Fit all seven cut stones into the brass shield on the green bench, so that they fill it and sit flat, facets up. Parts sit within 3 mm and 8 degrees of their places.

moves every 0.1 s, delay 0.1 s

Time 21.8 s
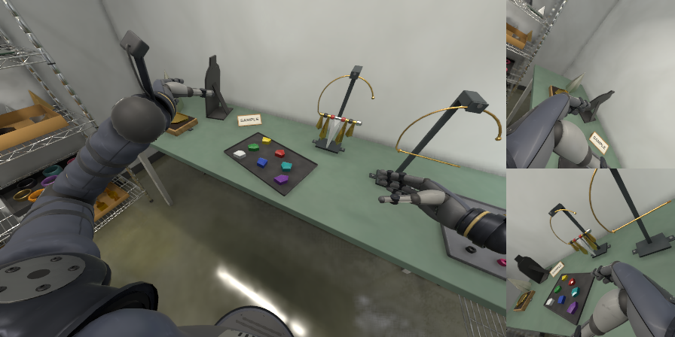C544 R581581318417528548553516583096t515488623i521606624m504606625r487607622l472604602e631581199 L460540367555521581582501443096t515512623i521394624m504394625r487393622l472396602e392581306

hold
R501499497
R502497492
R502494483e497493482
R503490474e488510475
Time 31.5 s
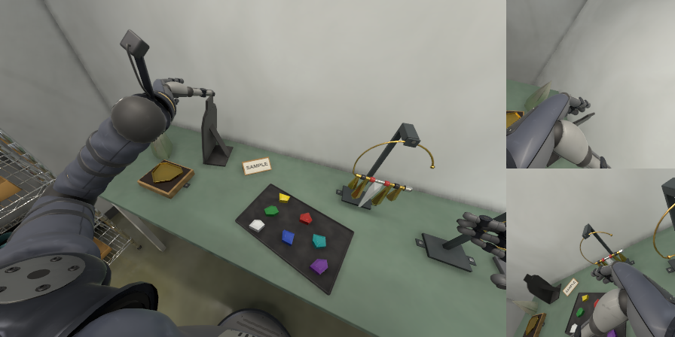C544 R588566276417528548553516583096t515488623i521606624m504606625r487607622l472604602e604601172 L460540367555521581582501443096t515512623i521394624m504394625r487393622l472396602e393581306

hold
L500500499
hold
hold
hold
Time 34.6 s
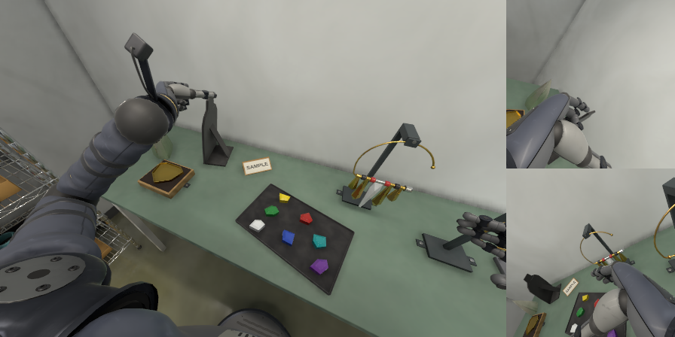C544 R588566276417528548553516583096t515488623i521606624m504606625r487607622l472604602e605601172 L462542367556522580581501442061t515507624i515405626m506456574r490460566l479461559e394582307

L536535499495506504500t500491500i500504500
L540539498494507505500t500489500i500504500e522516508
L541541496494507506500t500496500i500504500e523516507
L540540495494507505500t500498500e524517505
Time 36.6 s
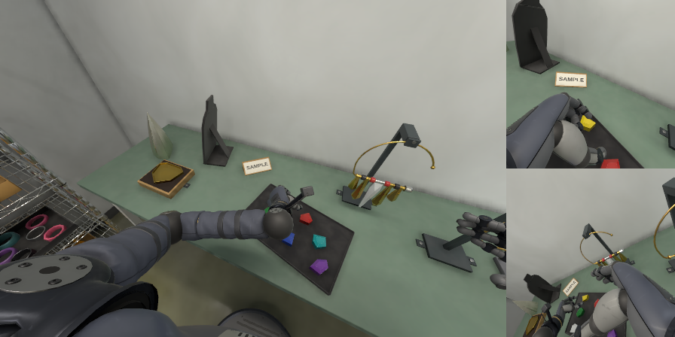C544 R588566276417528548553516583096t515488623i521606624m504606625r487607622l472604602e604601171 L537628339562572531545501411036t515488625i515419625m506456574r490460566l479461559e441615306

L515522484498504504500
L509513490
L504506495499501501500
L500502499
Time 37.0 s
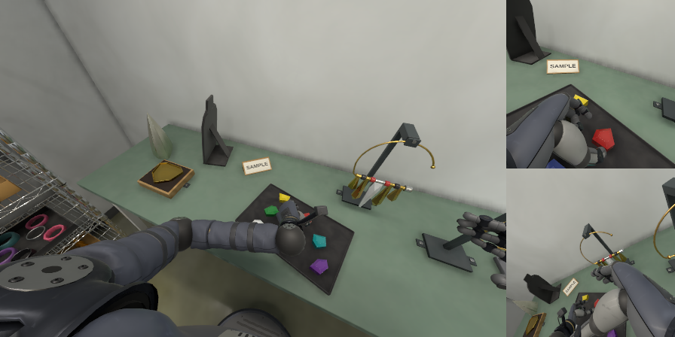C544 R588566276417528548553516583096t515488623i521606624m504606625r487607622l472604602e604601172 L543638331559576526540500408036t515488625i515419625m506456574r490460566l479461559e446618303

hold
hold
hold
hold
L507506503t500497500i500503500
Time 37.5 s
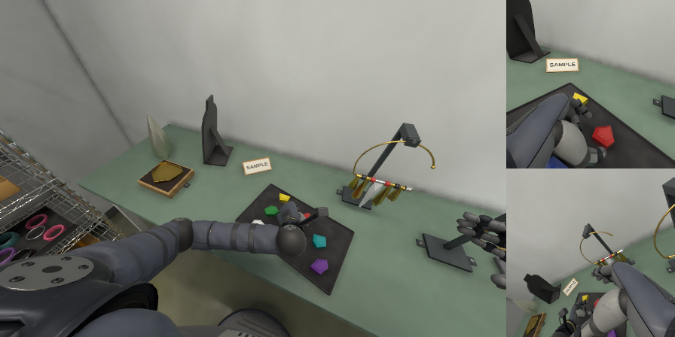C544 R588566276417528548553516583096t515488623i521606624m504606625r487607622l472604602e605601172 L544639331559577525539500408036t515488625i515419625m506456574r490460566l479461559e447618303

L514512506t501491499i501509499m500500498r500500498l500500499
L515515506t500496500i500504500m500500499r499500500l501500500
L512515505t500502500i500498500m500500501l500500501
L508516503r500500501l500500501
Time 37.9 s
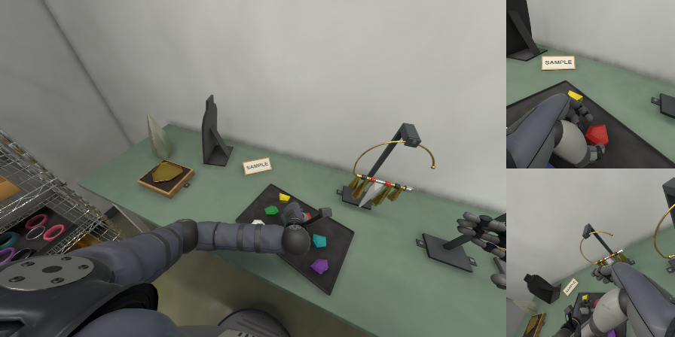C544 R588566276417528548553516583096t515488623i521606624m504606625r487607622l472604602e605601172 L548643333559577525539500408027t516482624i516425625m506456573r490460565l479461559e450619302

L503515501m500500501e502500499
L500512500
L499508500
hold
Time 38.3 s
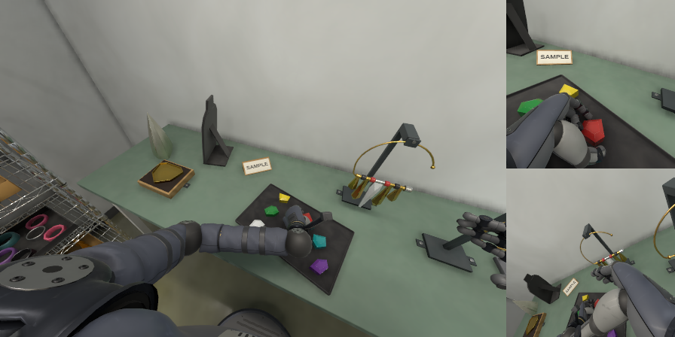C544 R588566276417528548553516583096t515488623i521606624m504606625r487607622l472604602e604601172 L550649334559577525539500408033t515486625i515421625m506456574r490460566l479461560e452620301

L500501500
Lt499500500
hold
L500500500t499495500i500504500
L500498500i500505500
L500497500t499495500
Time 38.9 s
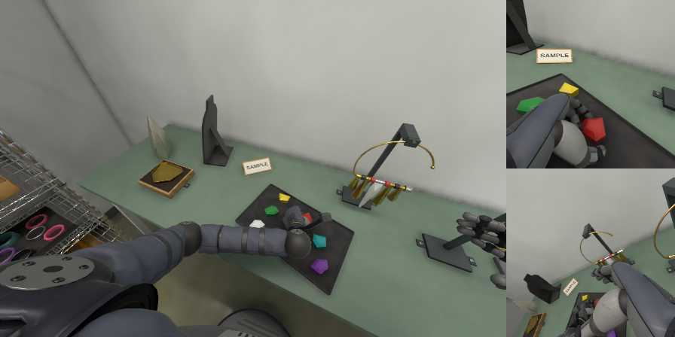C544 R588566276417528548553516583096t515488623i521606624m504606625r487607622l472604602e604601172 L550650334559577525539500408030t516484625i515423625m506456574r490460566l479461560e452620301

L501497500t500495500i500504500
Lt500496500i500504500
Lt500496500i500504500
Lt500498500i500502500
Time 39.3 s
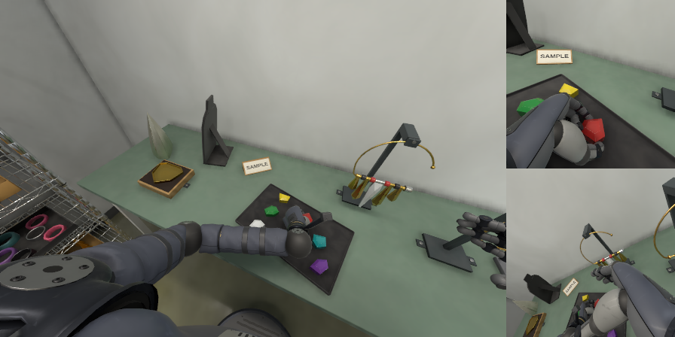C544 R588566276417528548553516583096t515488623i521606624m504606625r487607622l472604602e604601172 L550649334559577525539500408023t515479625i515427625m506456574r490460566l479461560e452620301

Lt500495499i500504499m500500497r500500497l500500498
L500497500i500505499
L500494500t500493499i500506499m500500497r500500497l501500497
L500490500m500500497r500500497
L499488500i501506499m500500497r500500497l501499498
L500485500t501494499i501507499m500500497l500500498
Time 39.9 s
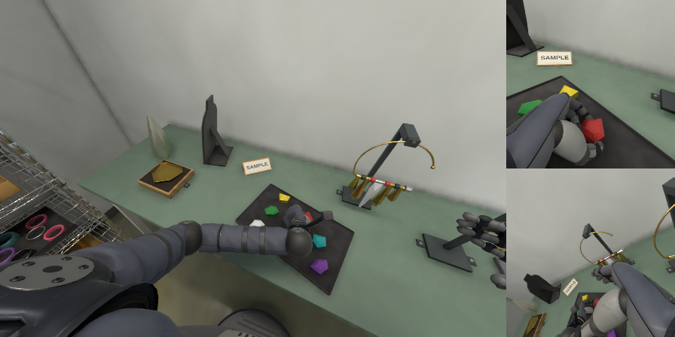C544 R588566276417528548553516583096t515488623i521606624m504606625r487607622l472604602e604601171 L550647333559577525539500408022t515478625i515427625m506456570r490460562l479461557e452619301

L499482501m500500497r500499498l500499498
L494477502500499500500e499494508
L486472505500497500500e495493510
L473472510500493500500r499499499l500500499e487494508
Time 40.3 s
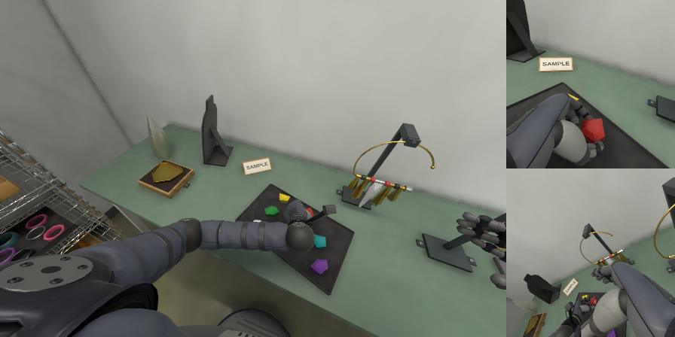C544 R588566276417528548553516583096t515488623i521606624m504606625r487607622l472604602e604601172 L549639334559577525540500408022t515478625i515427625m506456567r490459560l479460554e452618303

L460476514500490500500e478495506
L450483517500488500500e470496503
L444490519500486500500e464497501
L442496520500485500500e462496498
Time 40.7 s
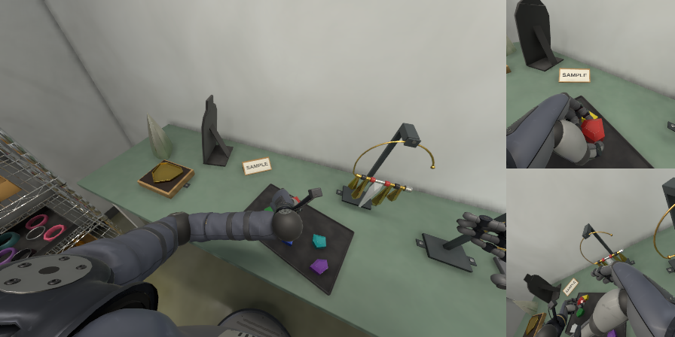C544 R588566276417528548553516583096t515488623i521606624m504606625r487607622l472604602e604601172 L534629339555577533551500414022t515479625i515427625m506456566r490458559l478460553e443616306

L442499521500485500500e461495496
L442500521500485500500e461494494
L442500521500485500500e461493493
L442500521500485501500e462491492
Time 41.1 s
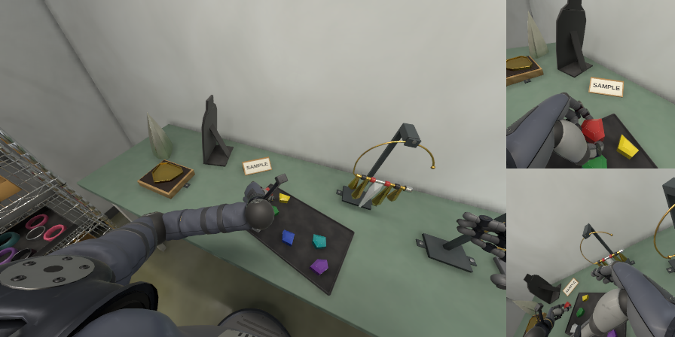C544 R588566276417528548553516583096t515488623i521606624m504606625r487607622l472604602e604601171 L508628348547576544569499427022t515479625i515427625m506456566r490458559l478460553e426613304

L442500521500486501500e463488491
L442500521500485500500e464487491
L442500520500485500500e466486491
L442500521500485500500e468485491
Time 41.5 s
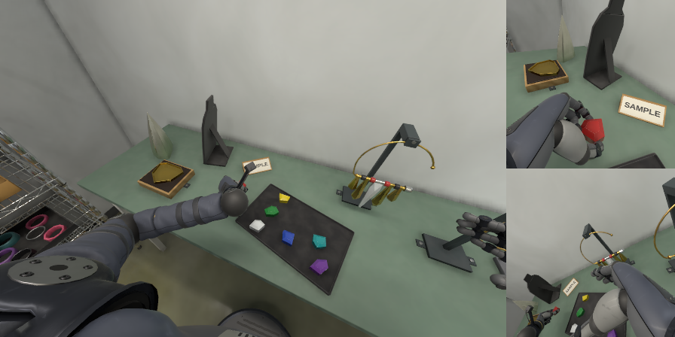C544 R588566276417528548553516583096t515488623i521606624m504606625r487607622l472604602e604601171 L483628358536577553583499444022t515479625i515427625m506456566r490458559l478460553e410609300

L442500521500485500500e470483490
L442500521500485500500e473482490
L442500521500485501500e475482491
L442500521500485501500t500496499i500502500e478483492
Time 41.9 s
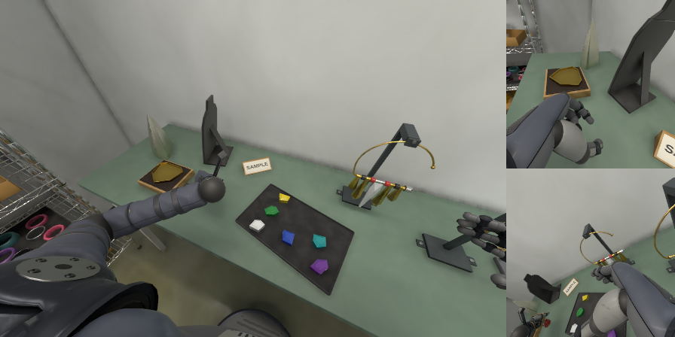C544 R588566276417528548553516583096t515488623i521606624m504606625r487607622l472604602e604601171 L457628367525577560593499463015t516474624i516433624m506456566r490458559l478460553e397601296

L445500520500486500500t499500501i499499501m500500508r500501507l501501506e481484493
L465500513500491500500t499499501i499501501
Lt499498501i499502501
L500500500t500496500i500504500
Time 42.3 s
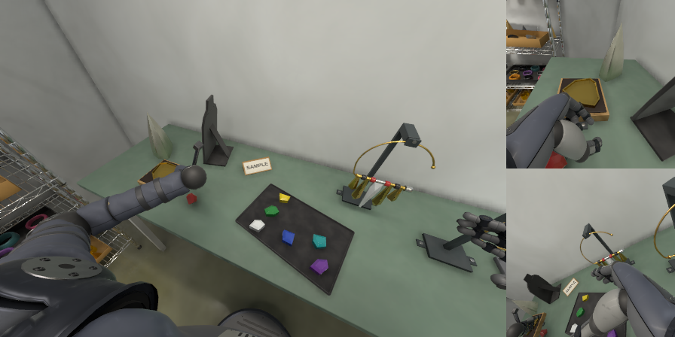C544 R588566276417528548553516583096t515488623i521606624m504606625r487607622l472604602e605601171 L436628374513577563598499481013t515472624i515433625m506457572r490460564l479461558e390595293

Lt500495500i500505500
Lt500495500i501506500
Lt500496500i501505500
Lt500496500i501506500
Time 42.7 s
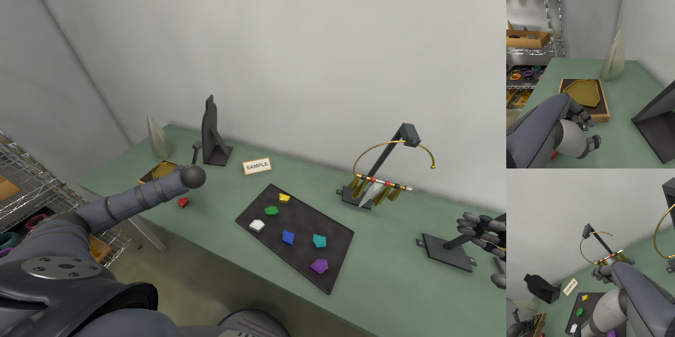C544 R588566276417528548553516583096t515488623i521606624m504606625r487607622l472604602e604601172 L435628374512577563598499481005t515467624i515438626m506456574r490459566l479461559e389595293

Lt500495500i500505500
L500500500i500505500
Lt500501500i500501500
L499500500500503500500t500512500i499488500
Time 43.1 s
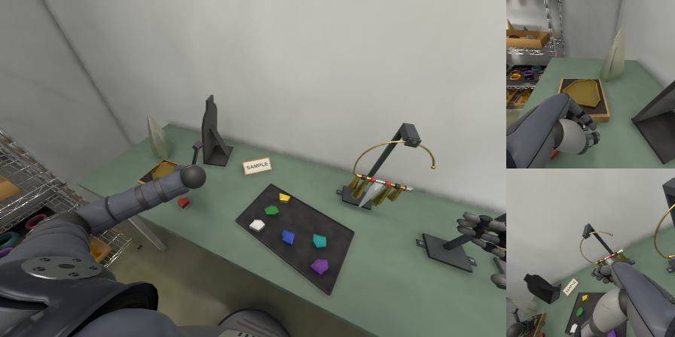C544 R588566276417528548553516583096t515488623i521606624m504606625r487607622l472604602e605601172 L435628374513577563598499481000t515462625i516445626m506456574r490459566l479461559e390595293

L498500499499506500500t500521500i499479500
L497501498498512500500t500520500i499479500
L495503496498519501500
L494503496497526501500
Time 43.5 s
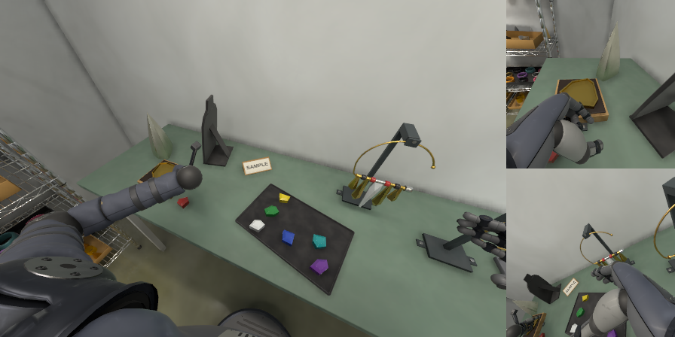C544 R588566276417528548553516583096t515488623i521606624m504606625r487607622l472604602e605601171 L435628374518578560596499472023t515480625i515427626m506456574r490459566l479461559e386592291

L494502495497530502500
L495502495497531502500
L495503496497532502500
L495503497497532503500
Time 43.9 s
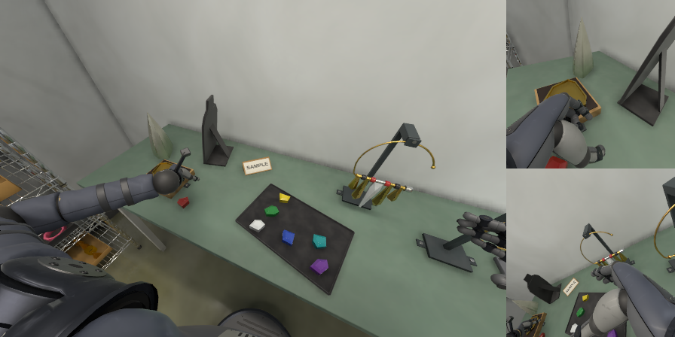C544 R588566276417528548553516583096t515488623i521606624m504606625r487607622l472604602e605601172 L434630372538581545577500436031t515485625i515422626m506456574r490459566l479461559e375573284

L495503496497532503500
L496503496498529503500
L496503497499526503500
L497503497499524502500
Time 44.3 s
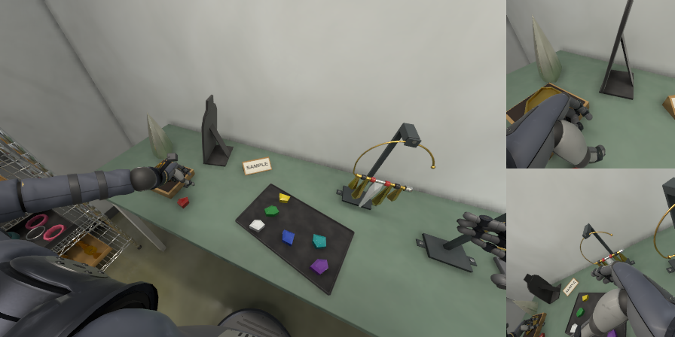C544 R588566276417528548553516583096t515488623i521606624m504606625r487607622l472604602e605601172 L432631369550584522541499409031t515485625i515422626m506456574r490459566l479461559e371557281

L498502498500520502500
L498501499500516502500
L498501499500515502500
L499501499500515502500
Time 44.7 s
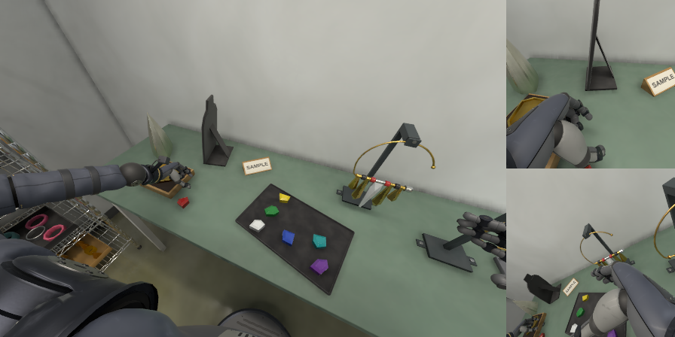C544 R588566276417528548553516583096t515488623i521606624m504606625r487607622l472604602e605601172 L431633367551586506512499401031t515485625i515422626m506456574r490459566l479461559e371555281

L499502498500516502500
L499502498500517502500
L499501498501518502500
L499502497501520502500
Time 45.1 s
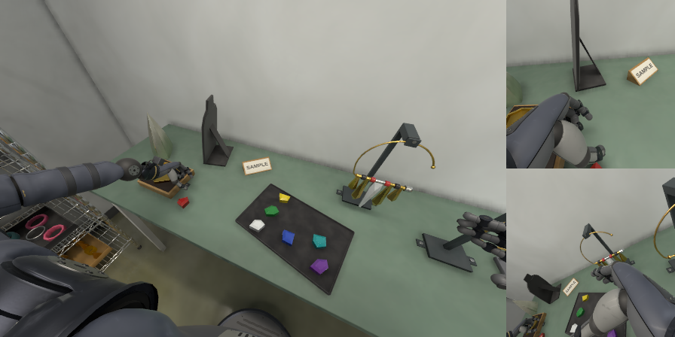C544 R588566276417528548553516583096t515488623i521606624m504606625r487607622l472604602e605601172 L430633367548587494489499401031t515485625i515422626m506456574r490459566l479461559e371558281

L499503496501525503500
L499503496501530503500
L499503495502532503500
L498503495503532503500e513528514
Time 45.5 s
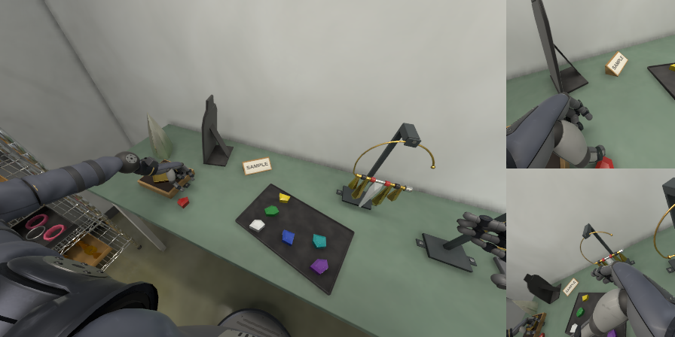C544 R588566276417528548553516583096t515488623i521606624m504606625r487607622l472604602e605601172 L429634365540589479455499410031t515485625i515422626m506456574r490459566l479461559e373567283

L498503495503532503500e515523517
L499503494503532503500
L499504494503532503500
L499504494503531502500
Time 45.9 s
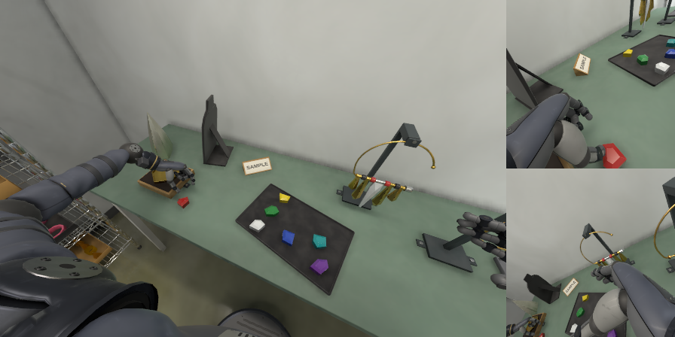C544 R588566276417528548553516583096t515488623i521606624m504606625r487607622l472604602e605601172 L428636362524592468420500440031t515485625i515422626m506456574r490459566l479461559e379578290

L498504494503531502500
L498503493504532501500
L498503493504532501500
L498504493504530501500
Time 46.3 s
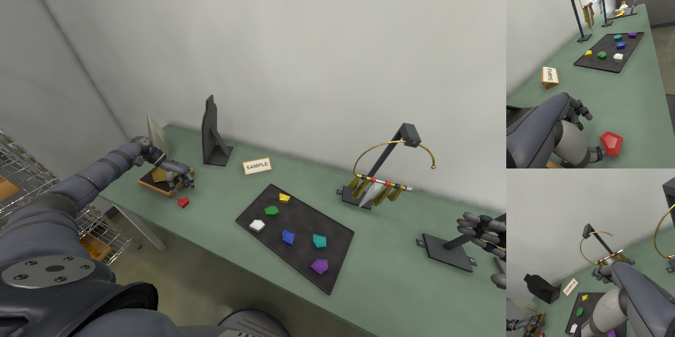C544 R588566276417528548553516583096t515488623i521606624m504606625r487607622l472604602e605601171 L427637359506594466401501483031t515485625i515422626m506456574r490459566l479461559e387584298

L498503494503527500500
L499502495502522500500
L499501497502515500500
L499501498501509500500
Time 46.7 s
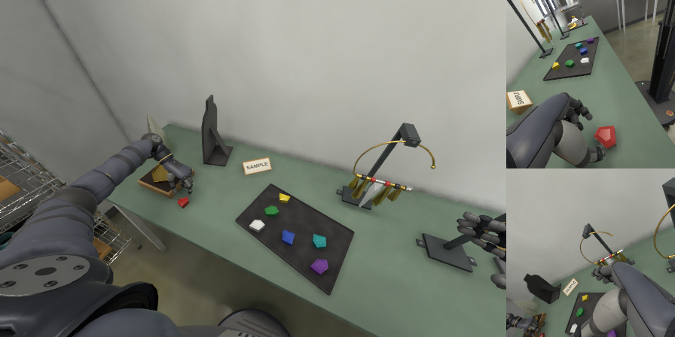C544 R588566276417528548553516583096t515488623i521606624m504606625r487607622l472604602e605601172 L426639357493595471403500522031t515485625i515422626m506456574r490459566l479461559e393585304

hold
L500500500500501500500
L500500500
hold
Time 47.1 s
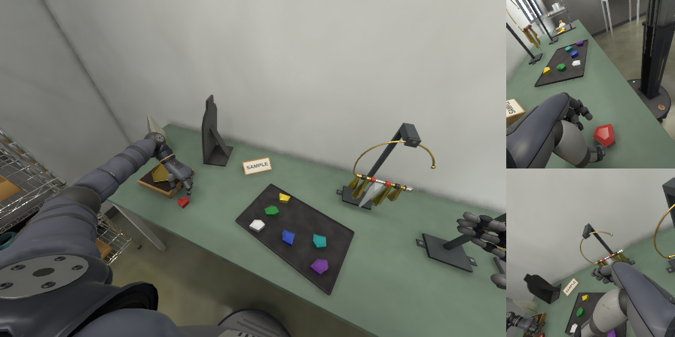C544 R588566276417528548553516583096t515488623i521606624m504606625r487607622l472604602e605601172 L425639357491596473405500531031t515485625i515422626m506456574r490459566l479461559e394586305

L500502499
L498508496
L497513493
L496515493
L497515495
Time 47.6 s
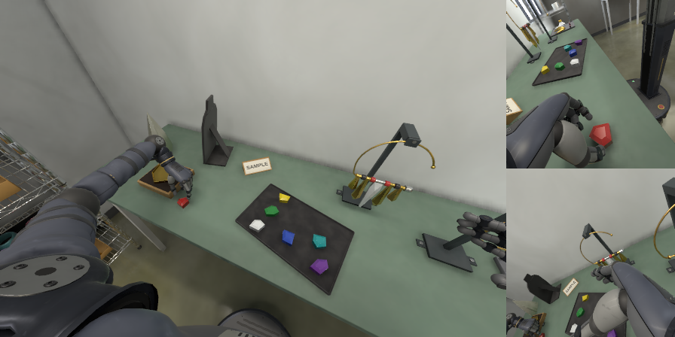C544 R588566276417528548553516583096t515488623i521606624m504606625r487607622l472604602e605601172 L425642355491596472405500530031t515485625i515422626m506456574r490459566l479461559e393586304

L498515497
L500513498
L500509499
L500505500
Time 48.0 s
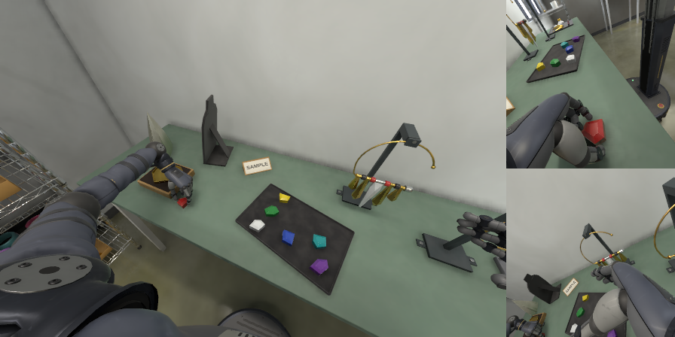C544 R588566276417528548553516583096t515488623i521606624m504606625r487607622l472604602e605601172 L424648353491596472405500530031t515485625i515422626m506456574r490459566l479461559e393588303

hold
L500501500
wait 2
Lt500493500i500506500
hold
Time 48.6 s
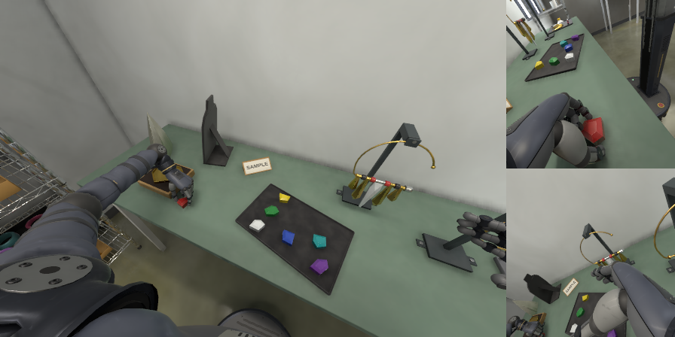C544 R588566276417528548553516583096t515488623i521606624m504606625r487607622l472604602e605601172 L424650353491596473405500530031t515485625i515422626m506456574r490459566l479461559e394589303

Lt500494500i500507500
Lt500495500i500507500
Lt500496499i500506499m500500499
Lt500495498i501507498m500500497r500500497l500500498
hold
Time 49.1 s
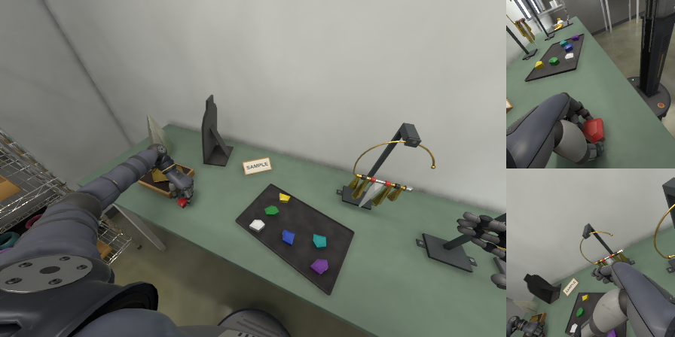C544 R588566276417528548553516583096t515488623i521606624m504606625r487607622l472604602e605601172 L424650353491596473405500530023t515479625i515428626m506456574r490459566l479461559e394589303

Lt501494499i501505499m500500497r500500497l500500497
Lm500500497r500500497
Lt500493499m500500497l501499498
Lm500500497r500499498l501499498
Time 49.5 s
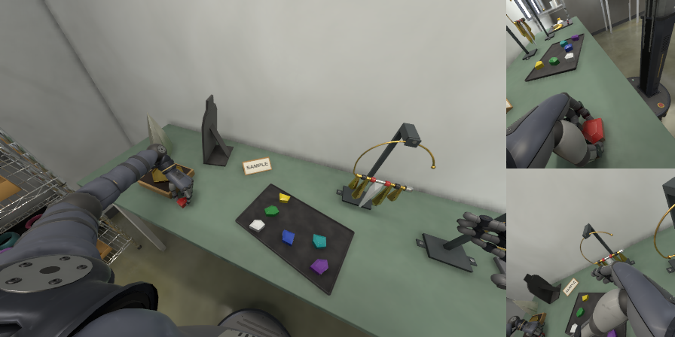C544 R588566276417528548553516583096t515488623i521606624m504606625r487607622l472604602e605601172 L424650353491596473405500530023t515480624i515428625m506456570r490460562l478461556e394589303

L500498500i500506499r500499498
L500496500m500500498r500499498l500500498
L500493500
L500490500
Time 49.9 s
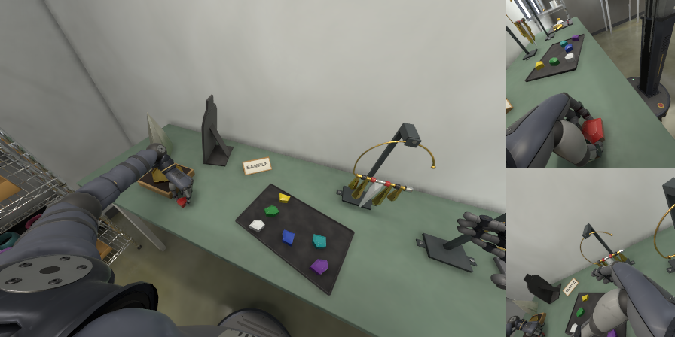C544 R588566276417528548553516583096t515488623i521606624m504606625r487607622l472604602e605601171 L424649353491596473405500530023t515479624i515428625m506456567r490459560l479460554e393589303

L500486500
L500484500e495491500
L500481501500499500500
L498475503500496500500
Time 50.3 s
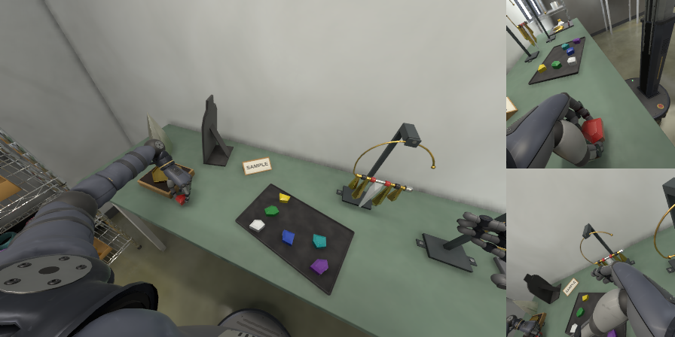C544 R588566276417528548553516583096t515488623i521606624m504606625r487607622l472604602e605601172 L424644353491596473405500530023t515479624i515428625m506456566r490458559l479460553e392587302

L496471507500491500500
L493472512500483499500
L490477517500476499500
L488484520500471500500
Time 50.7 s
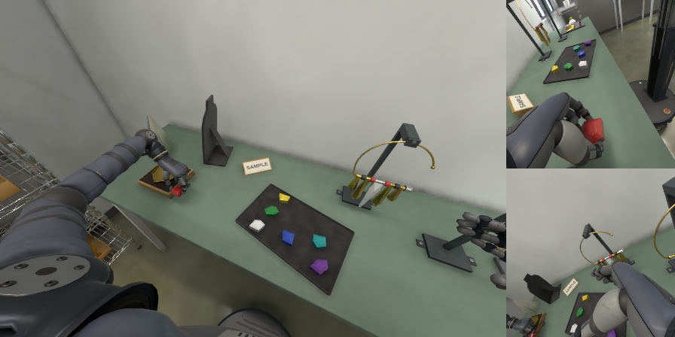C544 R588566276417528548553516583096t515488623i521606624m504606625r487607622l472604602e604601171 L422633357495596472401500517023t515479624i515428625m506456566r490458559l479460553e388582301

L488490520500468500500
L487495520500467500500
L487498519500467500500
L488500518500468500500e485488485
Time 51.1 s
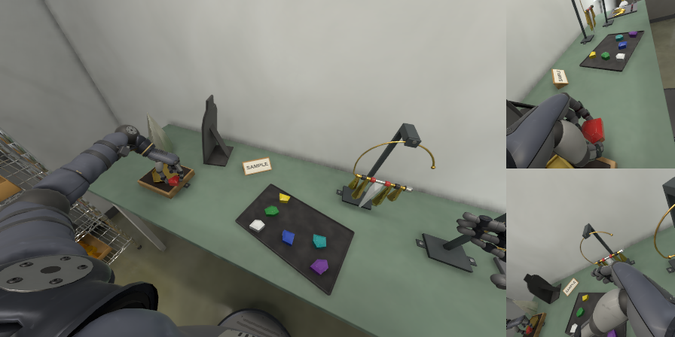C544 R588566276417528548553516583096t515488623i521606624m504606625r487607622l472604602e605601171 L418628365508596472404500472023t515479624i515428625m506456566r490458559l479460553e384579297

L489500517500468500500
L489500516500467501500
L489500515501467501500
L490500514501467500500
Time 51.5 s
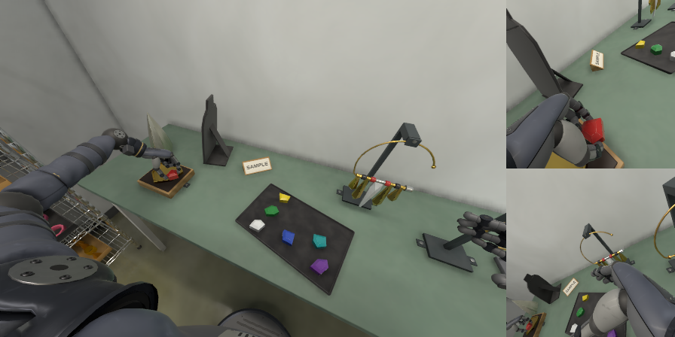C544 R588565276417528548553516583096t515488623i521606624m504606625r487607622l472604602e605601172 L413627373520596479428499430023t515479624i515428625m506456566r490458559l479460553e378573290

L491500513500467500500
L491500512500467500500
L491500512501467500500
L492500510500468501500
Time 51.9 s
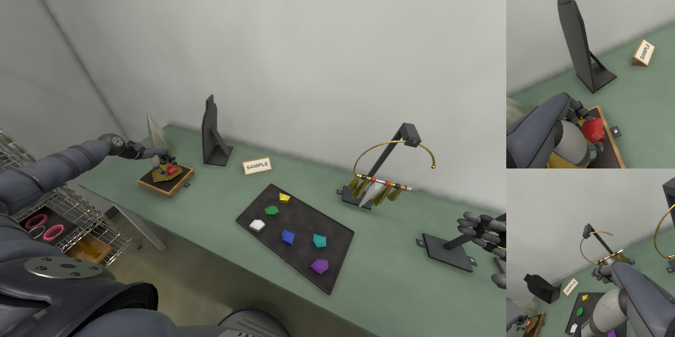C544 R588565276417528548553516583096t515488623i521606624m504606625r487607622l472604602e605601172 L409628379527596490469499405023t515479624i515428625m506456566r490458559l479460553e373565285

L493500509500468500500
L493500509500468500500
L493500508500468500500
L493499508500468500500
